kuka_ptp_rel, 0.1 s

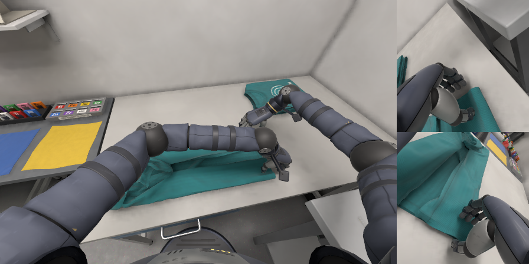R joints 63 43 -65 66 108 -83 -85, 563 -248 855, -1 2 -100, -19 98 2, 45, tips 15 17 124, 21 77 125, 4 77 125, -13 78 122, -28 80 110. L joints 70 -14 -92 77 61 -53 16, 380 -286 855, 0 2 -100, -18 98 2, 47, tips 15 -16 124, 21 -78 125, 4 -78 125, -12 -78 122, -27 -81 109. Torso joints 676. Base. Head 0 50. Camera 127 0 1383, 64 0 -77, 0 -100 0

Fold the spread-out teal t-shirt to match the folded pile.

R: PTP_REL {A1 -0.67, A2 -0.47, A3 -0.02, A4 -0.65, A5 -0.31, A6 0.54, A7 -0.63}
R: GRIP(46.5)
L: PTP_REL {A1 -1.18, A2 0.72, A3 -0.42, A4 0.21, A5 -1.13, A6 1.58, A7 -0.02}
L: GRIP(46.7)
